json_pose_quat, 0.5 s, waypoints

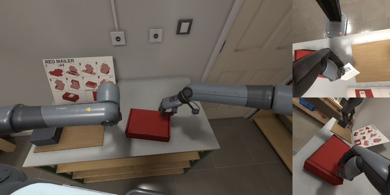R 521 -44 919, 0 0 -100, 0 100 0, 10, tips 17 33 124, 25 60 125, 6 61 124, -14 60 121. L 435 249 989, 55 55 -63, 44 44 78, 0, tips 17 -43 122, 24 -54 124, 6 -56 124, -13 -51 121. Base. Head 9 50. Camera 127 11 1515, 64 10 -76, 15 -99 0
{"right": {"position": [0.521, -0.044, 0.919], "rotation": [0.002, -0.001, -1.000, -0.001], "gripper": 0.010, "thumb": [0.017, 0.033, 0.124], "index": [0.025, 0.060, 0.125], "middle": [0.006, 0.061, 0.124], "ring": [-0.014, 0.060, 0.121]}, "left": {"position": [0.435, 0.249, 0.989], "rotation": [0.166, 0.346, 0.833, 0.399], "gripper": 0.000, "thumb": [0.017, -0.043, 0.122], "index": [0.024, -0.054, 0.124], "middle": [0.006, -0.056, 0.124], "ring": [-0.013, -0.051, 0.121]}, "base": [0.000, 0.000, 0.000], "head": [0.149, 0.871]}

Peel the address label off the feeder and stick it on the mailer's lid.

{"right": {"gripper": 0.011, "index": [0.025, 0.061, 0.124]}, "left": {"position": [0.455, 0.154, 0.988], "rotation": [0.256, 0.482, 0.743, 0.389], "thumb": [0.019, -0.056, 0.116], "index": [0.023, -0.044, 0.120], "middle": [0.006, -0.050, 0.121], "ring": [-0.013, -0.052, 0.121]}, "head": [0.147, 0.871]}
